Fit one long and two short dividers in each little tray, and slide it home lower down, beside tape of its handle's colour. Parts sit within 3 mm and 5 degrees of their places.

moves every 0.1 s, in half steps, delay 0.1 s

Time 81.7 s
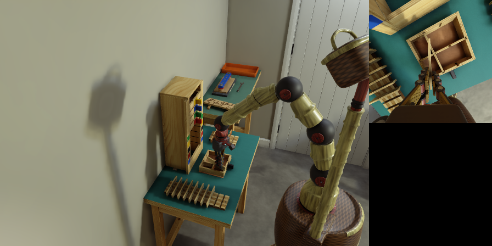C534 R540799584500600499570501572005e606660541

R515498563503464500500
R515498563501464498500
R513498560500466500500
R510498550502472501500
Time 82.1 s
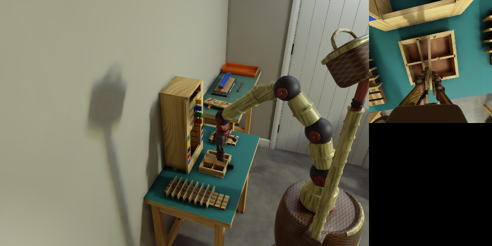C534 R543799598500600499547500588005e605662548

R509498534502480501500
hold
R503496502
hold
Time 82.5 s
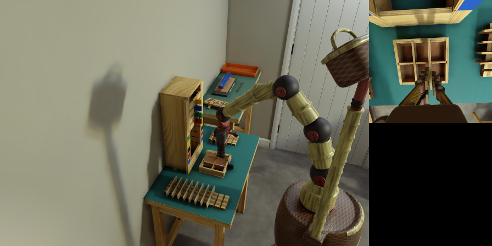C534 R544799604500600500536500593005e606664552

hold
hold
R502500501
R502502501
R503504500
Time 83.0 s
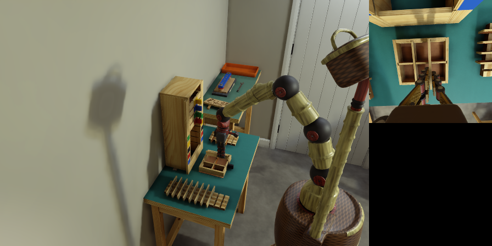C534 R544800605500600500537500593005e606664552

R503506500
R502508501
R502508501
R503508500
